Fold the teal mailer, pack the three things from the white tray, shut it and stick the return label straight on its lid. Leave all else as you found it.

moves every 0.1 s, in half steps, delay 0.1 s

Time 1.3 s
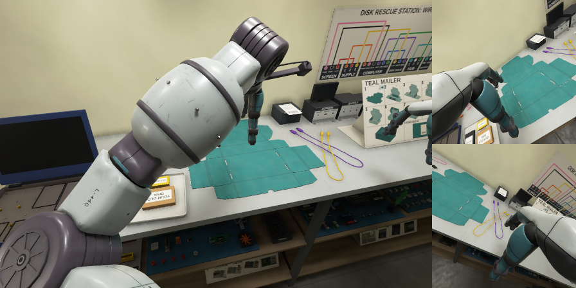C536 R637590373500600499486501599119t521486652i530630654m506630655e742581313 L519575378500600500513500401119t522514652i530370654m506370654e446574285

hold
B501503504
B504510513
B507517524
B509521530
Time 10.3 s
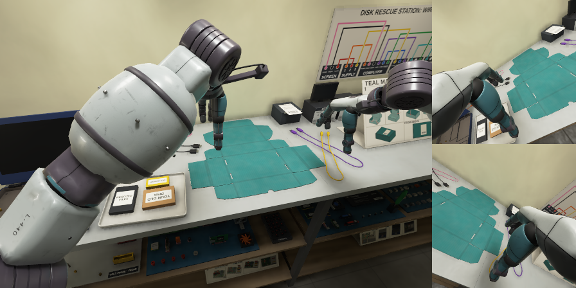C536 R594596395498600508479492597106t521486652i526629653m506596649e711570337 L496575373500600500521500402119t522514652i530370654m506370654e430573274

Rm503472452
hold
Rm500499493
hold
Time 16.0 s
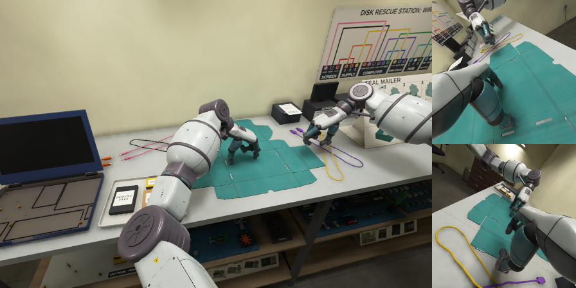C536 R599632429480598496404480479027t524525633i525591635m509554593e691597347 L525639418500600501405501470058t522496653i521389655m508446593e466606311

R504556507 L502538501
R502560507 L502540501
R498550506 L502544501
R496542505e501510496 Li502496499
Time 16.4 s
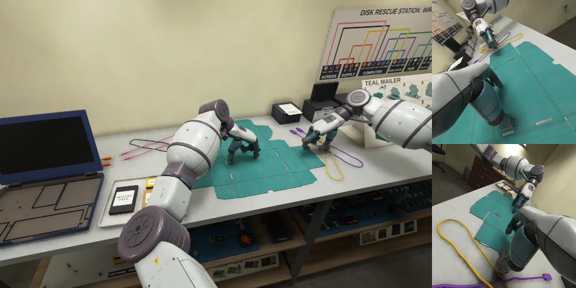C536 R600640429480598496404479479027t524525633i525591635m509554593e691601346 L525639418500600501405501470058t522496653i521389655m508446593e466606311

R495538505
R487526503
R475520499
R466520497 Lt499498501
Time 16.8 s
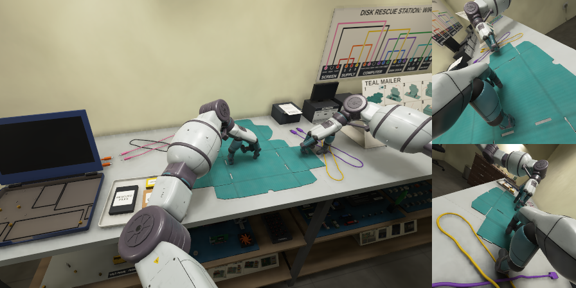C536 R599645429481598496404480479027t524525633i525591635m509554593e690602346 L525639418500600501405500469058t521496653i521389654m508446593e466606311

R465520499t501501500 Li503496501
R473520499t500503500 Li503495501
R477518500t500505499
R480506499496498505500
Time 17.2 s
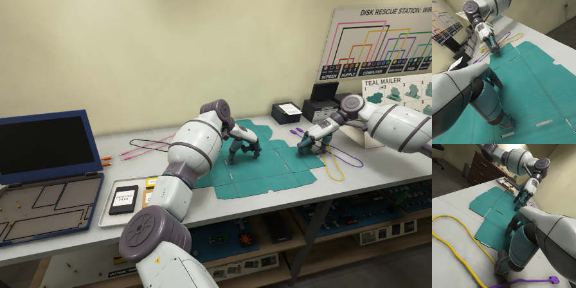C536 R596644428482598497404482479030t524522634i525591635m509554593e689602347 L526639418500600501405500469059t521498654i521391654m508446593e466606311

R478490498496498507500t500507498 L501544502t500496500i504492500
R475478499497498510500t500508497
R471464498497500512500t500510495e497492503 Lt499496500i503492500
R460452495497500512500t499512494e494486507
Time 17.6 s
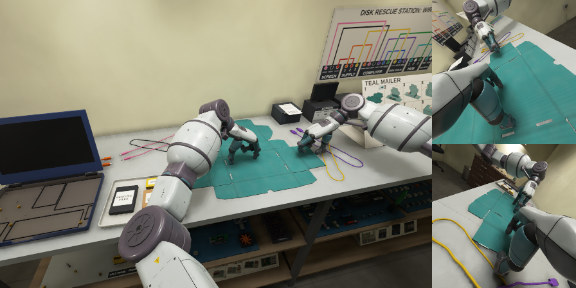C536 R595642428479598496405479479033t526519636i525591635m509554593e689602347 L525639418500600501405501469059t522497653i522390655m508446593e466606311

R446446492497498510500t498513494 Lt499495500i502491500
R448454494t499500500
R442466492t500496502 Lt500498500i500503500
R432486492t500495502 Lt501495500i500508500m500500497
